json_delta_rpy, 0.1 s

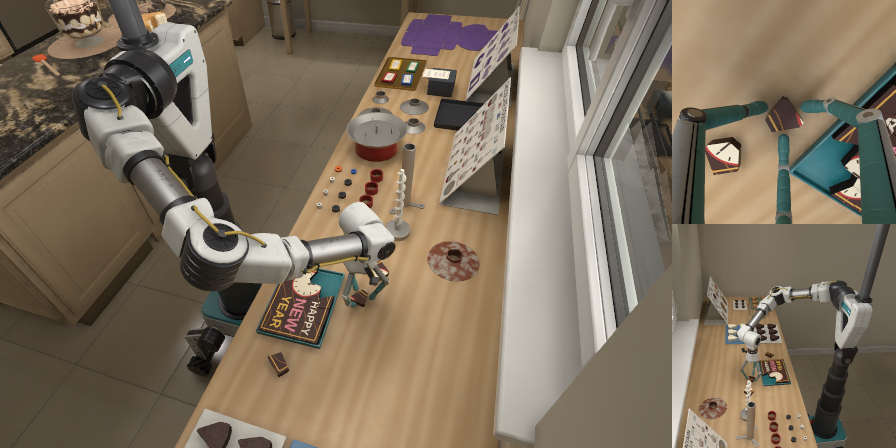R 517 -126 22, -1 0 -100, -99 -17 1, 47, tips 0 -30 200, 26 15 200, -26 14 200. Base. Camera 703 -763 1002, -25 65 -72, 95 31 -5

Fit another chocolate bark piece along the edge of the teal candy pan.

{"arm": {"position": {"x": -0.2, "y": 0.1, "z": -0.5}, "grip": 0.21, "thumb": {"thumb_x": 0.0, "thumb_y": 1.2, "thumb_z": 0.0}, "index": {"index_x": -1.0, "index_y": -0.5, "index_z": -0.1}, "middle": {"middle_x": 1.2, "middle_y": -0.7, "middle_z": 0.0}}}
